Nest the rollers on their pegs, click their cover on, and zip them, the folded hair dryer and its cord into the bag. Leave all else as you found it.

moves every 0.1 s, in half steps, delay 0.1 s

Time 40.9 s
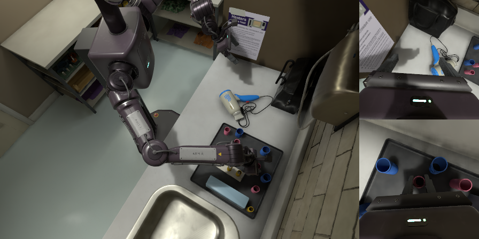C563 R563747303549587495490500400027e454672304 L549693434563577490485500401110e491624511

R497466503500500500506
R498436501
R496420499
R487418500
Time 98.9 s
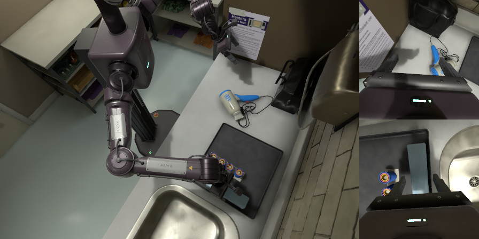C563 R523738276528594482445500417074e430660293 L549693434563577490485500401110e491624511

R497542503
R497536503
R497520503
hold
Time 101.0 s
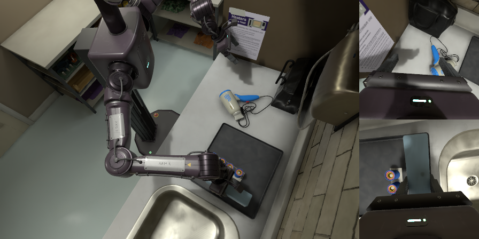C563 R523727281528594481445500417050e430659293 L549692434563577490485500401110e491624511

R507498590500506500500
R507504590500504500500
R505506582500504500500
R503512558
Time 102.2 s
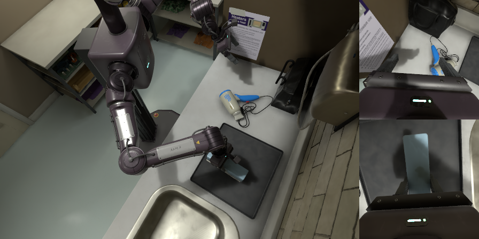C563 R525738305527594479440500420050e437665295 L549693433563577490485500401110e491624511

hold
hold
hold
R496496501
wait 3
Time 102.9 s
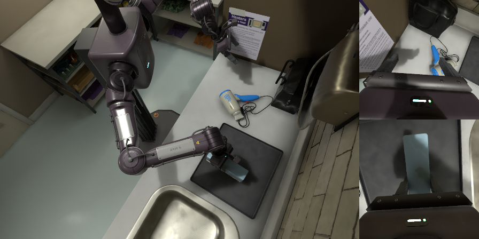C563 R525738305527594479440500420050e437665295 L549693434563577490485500401110e491624511

R497502505
R496508508
R496512508
R497514505
R498516501
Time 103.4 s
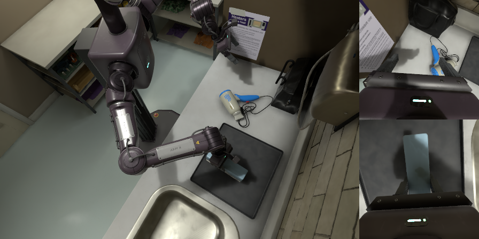C563 R525740306527594479440500420050e437665295 L549693434563577490485500401110e491624511

R498516501
R497516503
R497516503
R499518503499500498500
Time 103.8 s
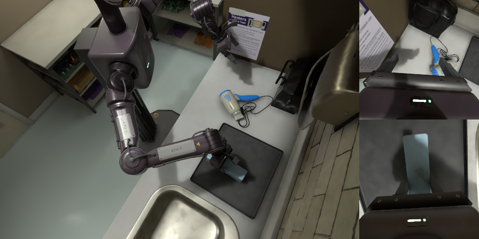C563 R525744306527594480440500420050e437667296 L549692434563577490485500401110e491624511

R498520501
R498526501
R498530501
R498530501
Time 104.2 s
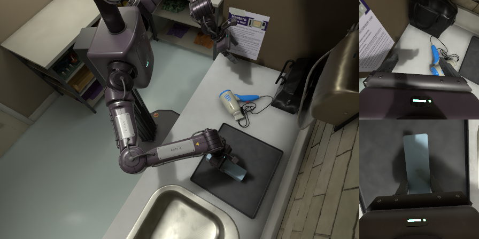C563 R525745306528594479440500420050e437667296 L548692434564577490485500401110e492624511

R498526501
R498510501
R498492501
R498472501
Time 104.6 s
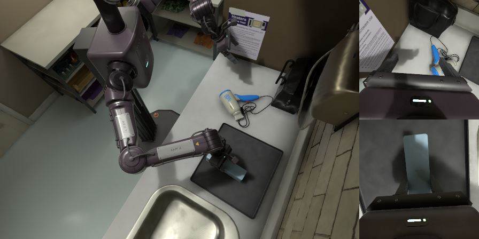C563 R525745306528594479440500420050e437667296 L548693434563577490485500401110e492624511

R498458501
R495466504
hold
R497492503
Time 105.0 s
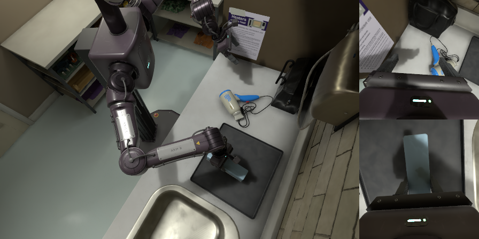C563 R525739306527594480440500420050e437665295 L549693433563577491485500401110e491624511

hold
hold
hold
hold
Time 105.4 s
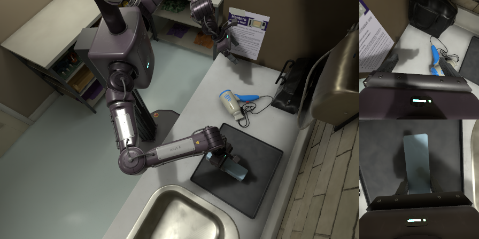C563 R525739306527594480440500420050e437665295 L549693433563577490485500401110e491624511

R490484516500492500500
R482472531500480500500
R473478555500462500500
R462492575500448500500
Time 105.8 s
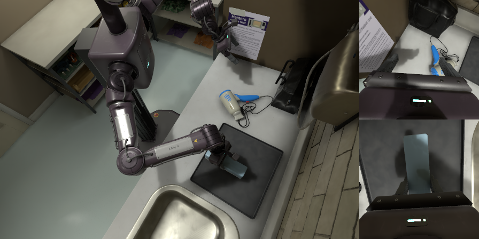C563 R523736310529594483449500414050e434663294 L549693434563577490485500401110e491624511

R457498585500442500500
R455498585500442500500
R456498587500442500500
R456498587500442500500
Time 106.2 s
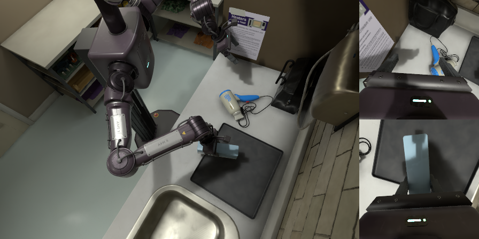C563 R515736326534594495485500401050e428661293 L549692434563577490485500401110e491624511

R453500586502440499500
R455498585502442499500
R453498586500442500500
R453498586500440500500
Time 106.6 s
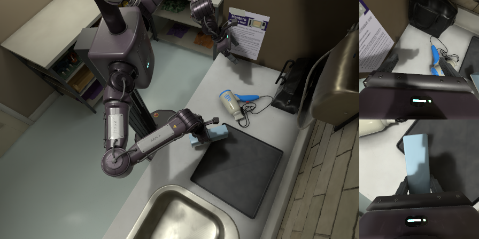C563 R506736344533594510530500405050e425660292 L549693434563577490485500401110e491624511

R453498584500442500500e520510504
R455498583501442502500e528512502
R457500576500442500500
R461504564500446500500
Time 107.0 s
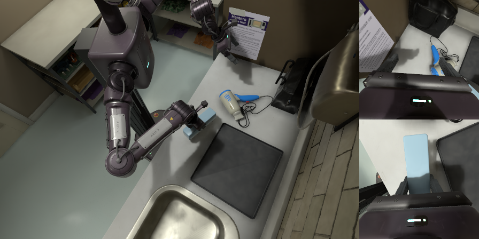C563 R496736363525594523569500427050e429661293 L549693434563577490485500401110e491624511

R471520547500466500500
R480534531500486500500
R490538516
R495536506500500500518
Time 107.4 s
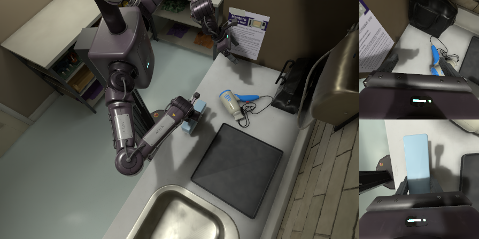C563 R490741373518594529586500449050e434666295 L549693434563577490485500401110e491624511

R498520501
hold
hold
R499494504
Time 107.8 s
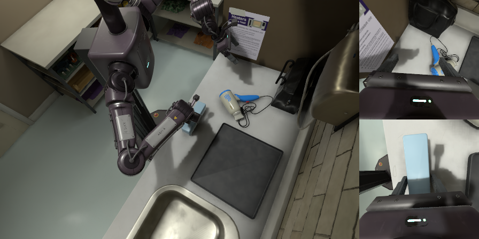C563 R489745374518594529586500449068e434668295 L549692433563577490485500401110e491624511

R510472520
R522448537500500500460 L499504498500500500460
R532432549500500500460 L511526482499496504460
R538432547501506497460e573494525 L523552466500492508460
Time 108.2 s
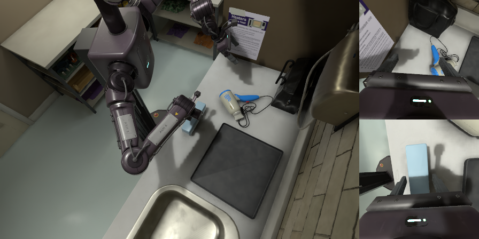C563 R492740378518594529586500449068e439669296 L549693433563577491485500401110e492624510

R544448528506526492500e542482512 L527566454501490510500
R547468509510546486500e506490498 L528570449499490511460
R546480500513554481460e492502494 L526570448499490511467
R547482498512554479460e497504499 L526568448499488511500
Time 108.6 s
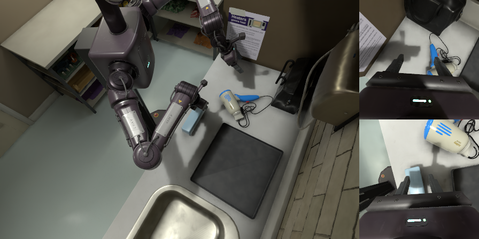C563 R503728384531591528571497430035e447668299 L556709423557582495493499400070e501631492

R547486496512554479472e501516504 L528570449500488513500
R547492496512556479500 L531572451500490513500
R545498496512556479500 L531572451499490511500
R542506495513552481500 L529568453501490510500
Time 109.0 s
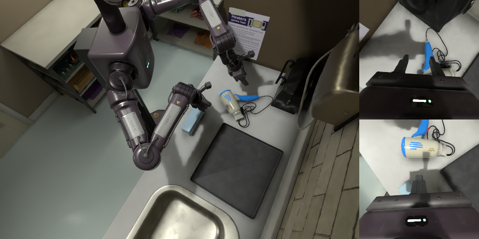C563 R513726383552583520540497409000e448670300 L562723412550587500501499400055e504639478

R546530500508532487500 L526564454501490510500
R549556503503512495500 L522556457499492509500
R541566504 L511532476
R526560504 L503508495
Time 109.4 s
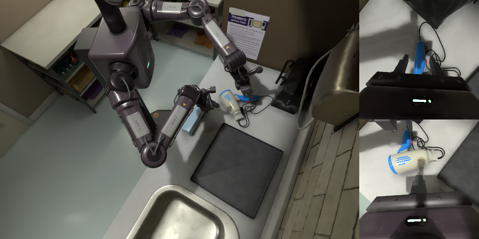C563 R523733382563577510515501401000e451677303 L568737402542591504508500400055e502651459

R510534505
hold
hold
L497498503500498500500
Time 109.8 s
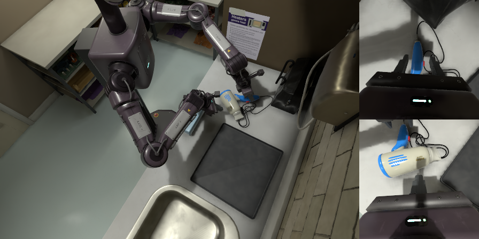C563 R527741382564577510515500401000e450679304 L569739401542591504509500400055e502652458

hold
R499500503
R501500504 L499500503500500500496
R510508505 L506516505
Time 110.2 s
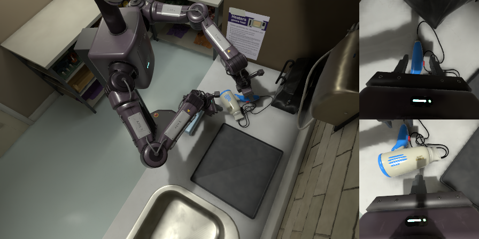C563 R527741382563577510516500401000e450679304 L569739401542591504509500400055e502652457

R518516505498498501500 L513532507500498500500
R520518504 L516538505
R520512504 L514536504
R516506503 L511530503
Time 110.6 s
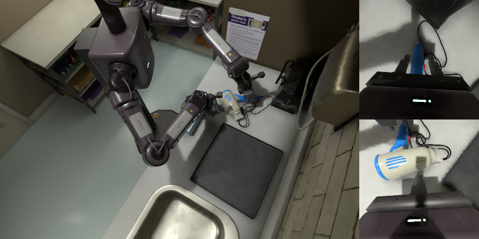C563 R532745383563577510516500401000e452681306 L572746401542591505510500401051e500658453

R511500503 L508522504
R505498503 L504512505
L499502504
hold
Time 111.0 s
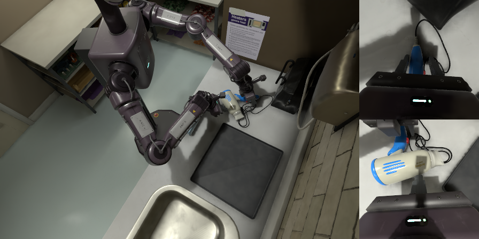C563 R534746383563577510517500401000e453681307 L574750401542591505510500401051e499661450

L495498504499500498460
R499498503 L495498504500500500460
L497498503500498500460
L497498503
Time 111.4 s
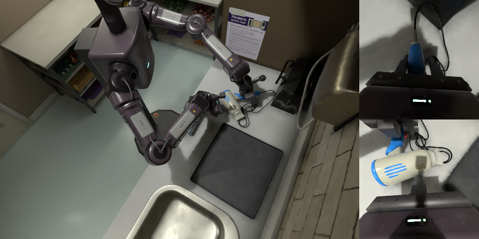C563 R534746383563577510517500401000e453681307 L574750401542591505510500401051e499661451

hold
hold
hold
L495498504500500500473
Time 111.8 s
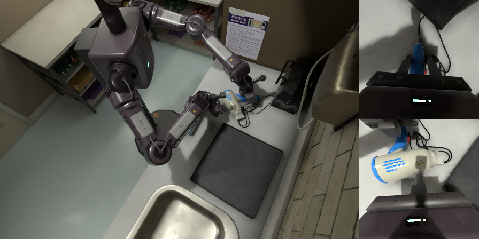C563 R534746383563577510517500401000e453681307 L574750401542591505511500401036e499661451

L495500506500502500500
L497482497500510500500
L497468490500520500500
L495474483500528500500
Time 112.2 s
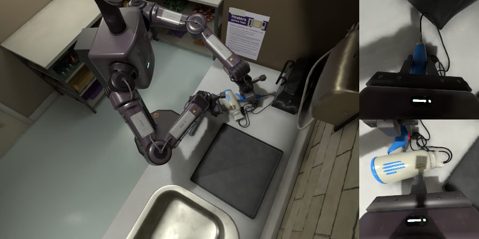C563 R534746383563577511517500401000e453682307 L575748400543590503506500400035e500658453

L493488477500536500500
L491498478501538502500
L490498476501540502500
L486500475501538502500
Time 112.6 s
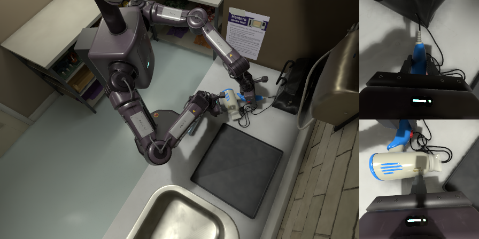C563 R533746383563577510517500401000e453681307 L575746395542590492480500402036e501656456

L482500474500538500500
L482500474498538501500
L482498476498536501500
L480498477498536501500
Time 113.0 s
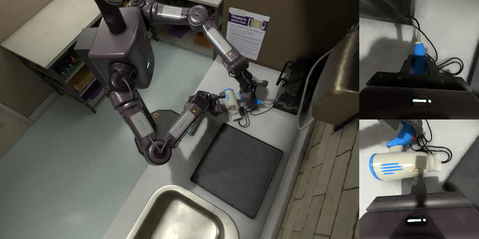C563 R534746383563577510517500401000e453681307 L573746391538591482456501410035e502655457

L478500477498538501500
L477500480500536500500
L480502483501536502500
L475494481498538501500
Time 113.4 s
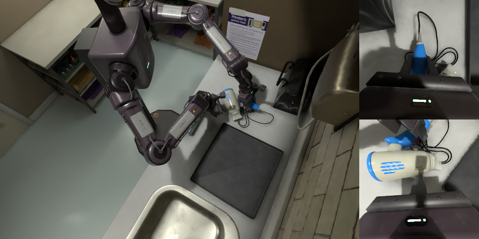C563 R534746383563577510517500401000e453681307 L569746385531591471431501428036e502653459

L472500486500538500500
L475496487498534501500
L479500492501530502500
L479498494501526502500
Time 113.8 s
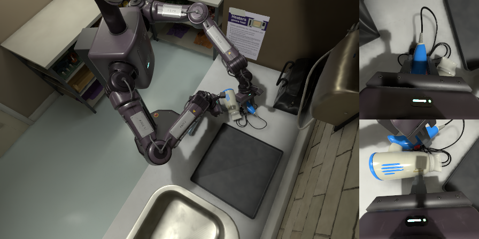C563 R534746383563577510516500401000e453681307 L565746382523590464415501447035e502652460

L482496495500522500500
L484498497500518500500
L485494498498516501500
L490494501498508501500
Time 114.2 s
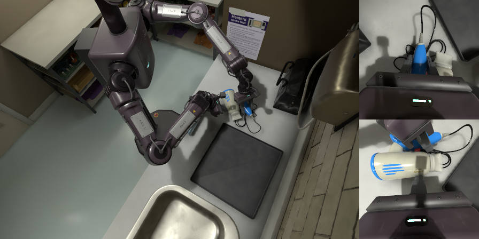C563 R534746383563577510517500401000e453681307 L561746380516591461407500464035e502652459

hold
L494498502501500502500
hold
hold
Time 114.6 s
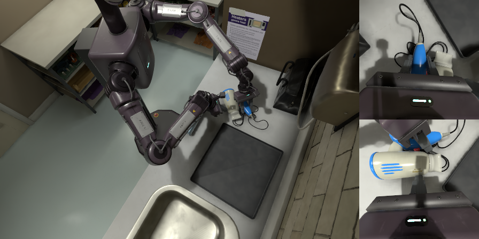C563 R534746383563577510517500401000e453681307 L561746380514591460406500467035e502651460

hold
hold
hold
hold
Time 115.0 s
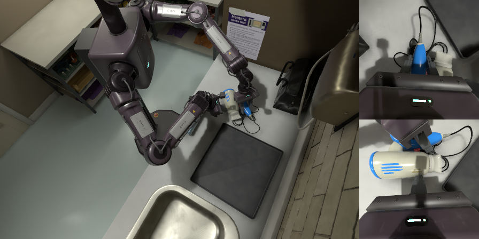C563 R534746383563577510517500401000e453681307 L561746380514591460405500468035e502651459

hold
hold
L492500502
hold
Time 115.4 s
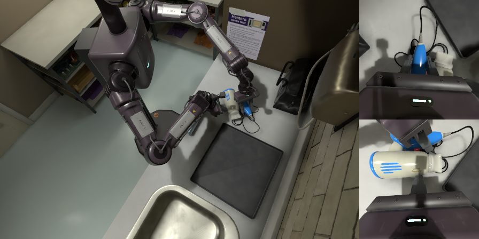C563 R534746383563577510517500401000e453681307 L561746380514591460405500468035e502651459

L495500504500498500500
hold
hold
hold
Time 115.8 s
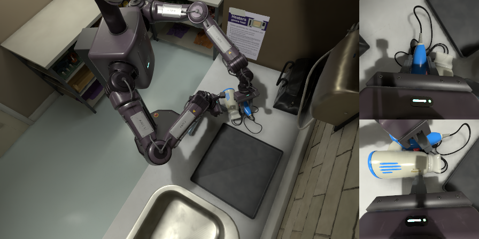C563 R534746383563577510517500401000e453681307 L561746380514591460405501467035e502651459

hold
hold
hold
hold
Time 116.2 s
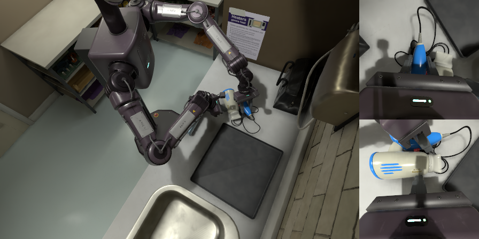C563 R534746383563577510517500401000e453681307 L561746380514591460405501468035e502651459

hold
hold
hold
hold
